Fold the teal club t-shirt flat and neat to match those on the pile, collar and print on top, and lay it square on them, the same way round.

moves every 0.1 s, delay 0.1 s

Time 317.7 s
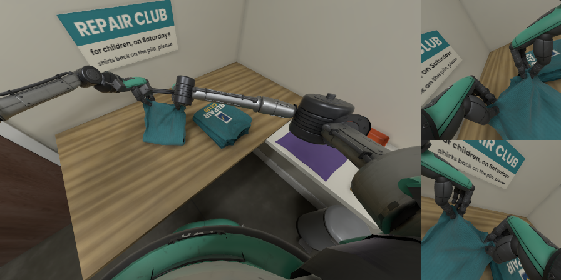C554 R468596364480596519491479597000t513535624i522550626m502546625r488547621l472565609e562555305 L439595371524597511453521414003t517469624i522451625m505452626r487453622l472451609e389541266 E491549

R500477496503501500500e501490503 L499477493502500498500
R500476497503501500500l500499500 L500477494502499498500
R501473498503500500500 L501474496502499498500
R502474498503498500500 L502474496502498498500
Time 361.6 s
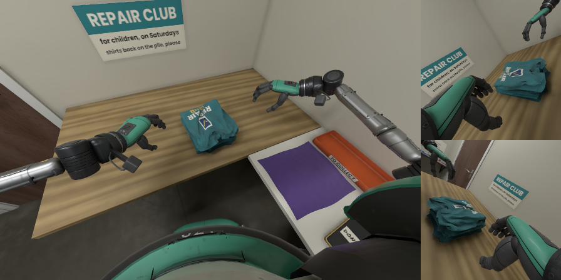C554 R556595364459590511420458543060t515510624i521584626m504585625r487585622l473587609e611563270 L457595322522590537472542414060t515490625i521416626m504416625r488415622l473413609e373542231 E491549

hold
hold
hold
R495499500499501499500 L502498503499499500500
R489498500498502499500 L506497506498498500500
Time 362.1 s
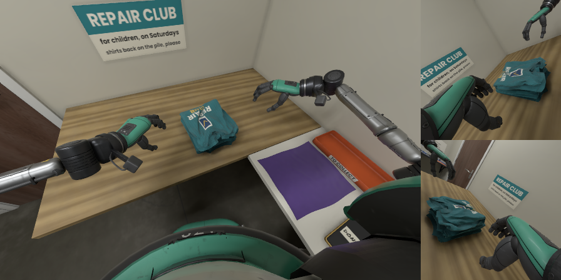C554 R556595364459590512420458543060t515510624i521584626m504585625r487585622l473587609e611563269 L457595322522590537473542413060t515490625i521416626m504416625r488415622l473413609e373542231 E491549

R484496501498502498500 L509496510497497500500
R482495501498503498500 L510497511497496500500
R480495502497503497500 L511496513496495500500
R477496501497504497500 L512497514495495500500
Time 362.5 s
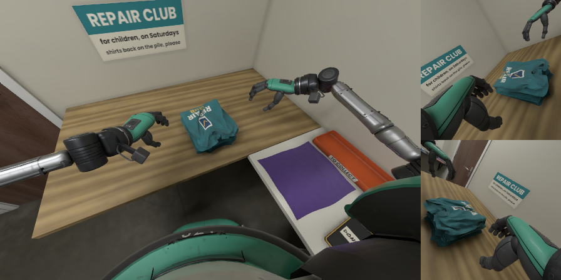C554 R551594365461592511420461546060t515510624i521584626m504585625r487585622l473587609e611562270 L460594325520592534476539411060t515490625i521416626m504416625r488415622l473413609e375544237 E491549

R474496502496504497500 L513496516495494500500e511503530
R473497502496504497500 L514497518495494500500
R472496502496505496500 L514497519494494500500
R471497502496505496500 L514498520494493500500
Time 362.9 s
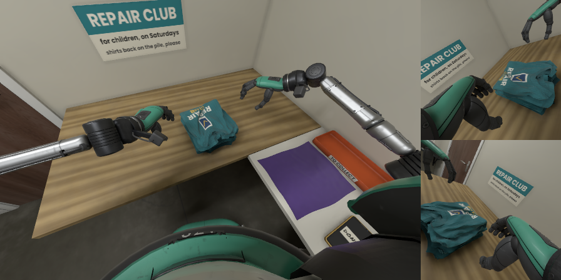C554 R542592365466594507421467552060t515510624i521584626m504585625r487585622l473587609e608562274 L465593331518594530483533407060t515490625i521416626m504416625r488415622l473413609e379546249 E491549

R469497502496505496500e490497515 L514498520494493500500
R469499502496505496500 L515499521494493500500
R469499502496505495500 L514500521494493500500
R468500502495505495500 L514500521494492499500
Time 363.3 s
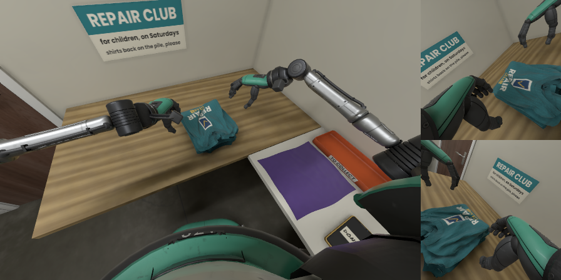C554 R530592366472596504424475560060t515510624i521584626m504585625r487585622l473587609e604561280 L471592339516596522492524403060t515490625i521416626m504416625r488415622l473413609e386547261 E491549

R467502502495505496500 L514502521494492499500
R467504501495505496500 L514505522494492499500
R469507501495505496500 L512508521494493499500
R472508502496504496500 L510509519495493499500
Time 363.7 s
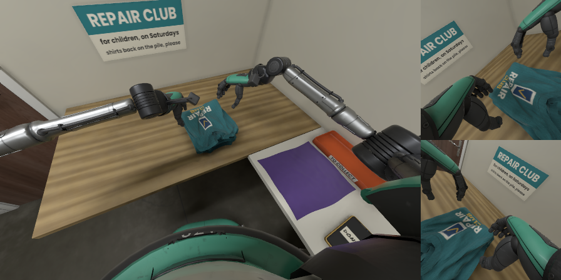C554 R517593367478598499427485566060t515510624i521584626m504585625r487585622l473587609e597562287 L477594347515598515503515401060t515490625i521416626m504416625r488415622l473413609e395549271 E491549

R477510503496504496500 L506510516495493499500
R483511504497503497500 L504511512496494499500e514501511
R490514504498502498500 L501514509
R494519504 L499518507
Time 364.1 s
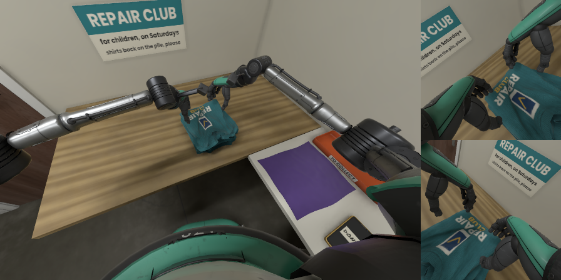C554 R508597368483598494430492571060t515510624i521584626m504585625r487585622l473587609e589563292 L480598353515598509512507401060t515490625i521416626m504416625r488415622l473413609e403551277 E491549

R498521505 L498520504
R499520504 L498519503
R500512502 L498512502
hold
